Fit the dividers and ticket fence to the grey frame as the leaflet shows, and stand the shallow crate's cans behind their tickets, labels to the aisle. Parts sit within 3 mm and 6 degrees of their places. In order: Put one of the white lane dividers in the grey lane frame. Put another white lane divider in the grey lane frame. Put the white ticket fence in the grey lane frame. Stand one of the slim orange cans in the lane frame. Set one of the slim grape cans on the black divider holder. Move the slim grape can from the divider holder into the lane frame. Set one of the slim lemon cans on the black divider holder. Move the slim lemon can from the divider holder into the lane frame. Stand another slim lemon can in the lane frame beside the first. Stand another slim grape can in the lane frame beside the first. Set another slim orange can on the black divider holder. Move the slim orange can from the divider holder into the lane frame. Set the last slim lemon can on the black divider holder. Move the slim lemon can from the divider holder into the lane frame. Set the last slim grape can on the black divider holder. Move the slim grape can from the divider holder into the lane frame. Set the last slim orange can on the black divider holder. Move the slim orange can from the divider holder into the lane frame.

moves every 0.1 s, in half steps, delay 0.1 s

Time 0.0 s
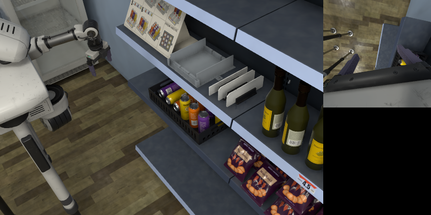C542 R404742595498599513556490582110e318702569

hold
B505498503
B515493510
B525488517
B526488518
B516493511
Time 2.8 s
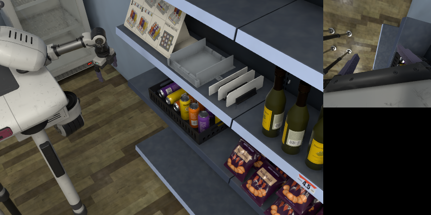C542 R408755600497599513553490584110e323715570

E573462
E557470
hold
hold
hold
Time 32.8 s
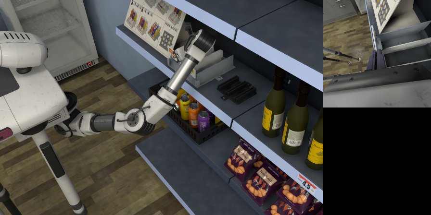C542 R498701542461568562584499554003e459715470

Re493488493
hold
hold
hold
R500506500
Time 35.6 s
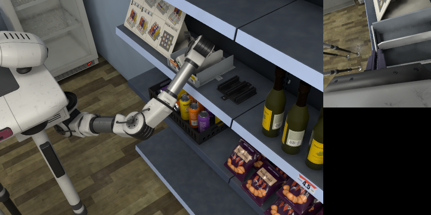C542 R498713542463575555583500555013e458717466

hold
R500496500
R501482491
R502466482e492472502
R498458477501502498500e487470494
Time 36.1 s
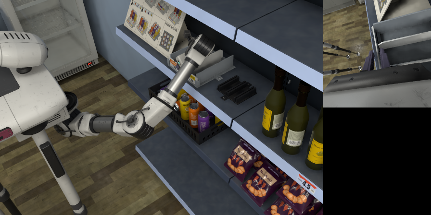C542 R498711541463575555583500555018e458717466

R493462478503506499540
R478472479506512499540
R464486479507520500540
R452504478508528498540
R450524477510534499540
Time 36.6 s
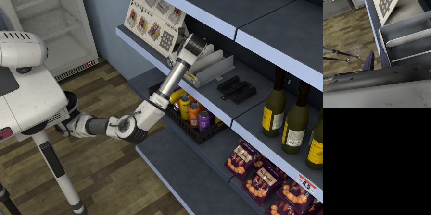C542 R493703535470573562589497545021e453713458

R452546478510540499534
R455564481510544499500
R465580484511548498500
R475592491511548498500
R488598497510548499500e416550438
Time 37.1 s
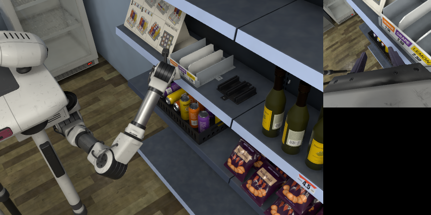C542 R481719531500567574600493507062e434727433

R501600506510548499500
R516604513510552499500
R526608519510552499500
R530600520510548499500
R530588520509544497500
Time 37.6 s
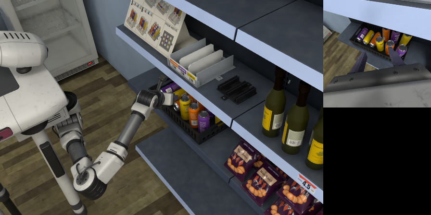C542 R484744533531561573593494465062e416736421

R527576517507538497500
R525568516506534499500
R528564516506532499500
R529564518507532497500
R530568520507534497500
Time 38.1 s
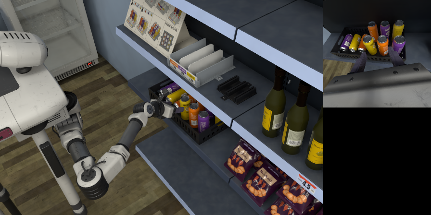C542 R492766538558554561574496433062e417737422

R534570522507536497500
R536566521507534497500
R535560520507528497500e535590549
R530546517504520498500e527558536
R523530515501512498500
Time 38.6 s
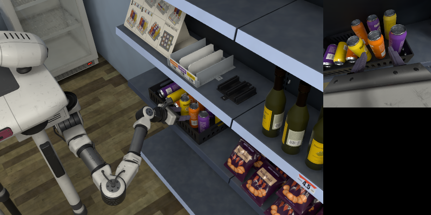C542 R500782543573550546554499416062e428765432

R513514509
R505506503
R501500498
hold
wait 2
R513508509
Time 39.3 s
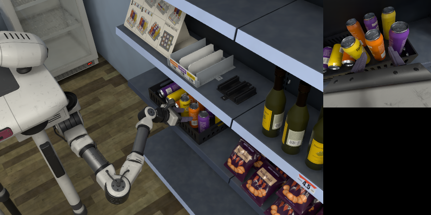C542 R503786545576549543549500413062e431769435

R525516516
R531520518
R531520518
R530518517
R525516516500500500460
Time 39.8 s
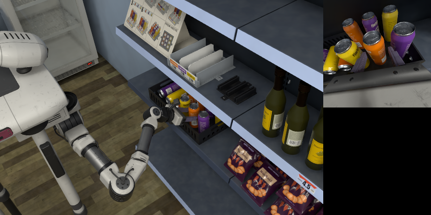C542 R509790549576549543549499413062e435771440

R515510510500500500460
R505504503500500500460
hold
hold
R499500497500500500460
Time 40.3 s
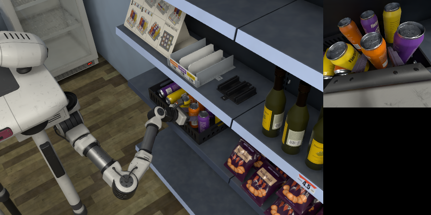C542 R513792551576549543549500413053e437773442

R499498497500500500490e500492496
R497486498500500500490e502486494
R495470497501500498490e501482491
R485450490503498495500e492480483
R478438483504498493500e483480475
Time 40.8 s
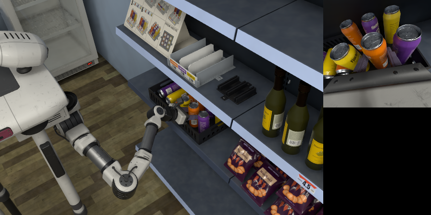C542 R512789550576549543549500413053e437770441

R474418481507494490500e477470469
R474406481507490490500e475458462
R468408477504484493500e467438455
R456418472499480497500e455422447
R446430465496476502500e440406442
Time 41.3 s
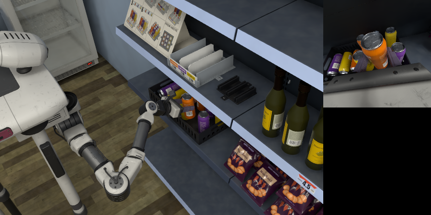C542 R505769545575542551556500417053e431760432

R440440464496472507500e426394445
R439450465495472508500
R444454469496474507500
R450454475497474505500
R457446482498476503500e449462486
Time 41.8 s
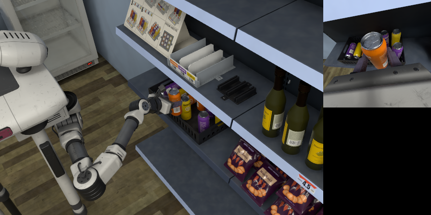C542 R489754537559548565574500432053e413734420

R463428490499474502500e477496495
R471410498502468501500
R478390505504464500500
R485378512507462500500
R491372518509462501500
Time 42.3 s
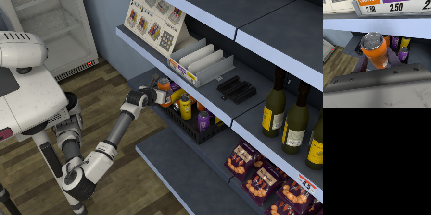C542 R480733535539549578589501455053e409732418

R499372521509462501500
R508376524509464501500
R516382530509468501500
R530394538509470501500
R541408543507472500500
